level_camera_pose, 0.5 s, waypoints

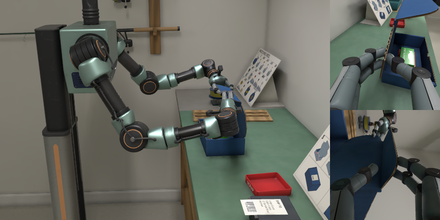R 246 441 1428, 20 -3 98, -19 -98 0, 26, tips 0 -21 146, 12 27 147, -12 19 146. L 278 487 1686, 27 34 -90, -96 2 -28, 0, tips 0 8 145, 12 -5 147, -12 -8 146. Base. Camera 664, -1 31 95, 100 2 0
R562610607520497598481402500026t500500500i500500500m500500500 L569622671527534410404502472000t500500500i500500500m500500500 B500500500

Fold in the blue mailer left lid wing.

R562607607519506598525403501027t500499500i500498500m500501500 Lt500483490i500513494m500516492
